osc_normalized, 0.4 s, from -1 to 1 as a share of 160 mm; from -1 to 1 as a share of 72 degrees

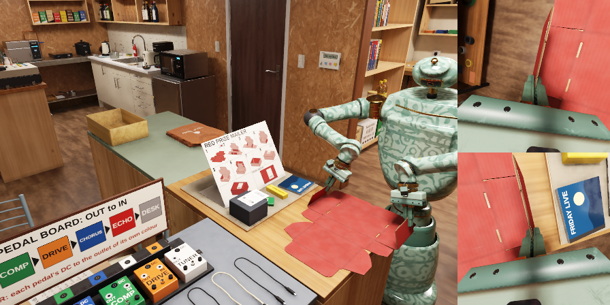R 474 -186 54, 29 -26 -92, 11 -95 30, 2. L 439 167 55, 22 33 -92, 11 -94 -31, 2. Base. Camera 1557 582 814, -53 -74 -42, -81 59 -2

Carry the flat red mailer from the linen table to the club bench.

[0.006, -0.086, 0.026, 0.143, 0.012, -0.006, 0.02, -0.013, 0.094, 0.026, -0.144, -0.010, 0.003, 0.02, 0.000, 0.000, 0.000]
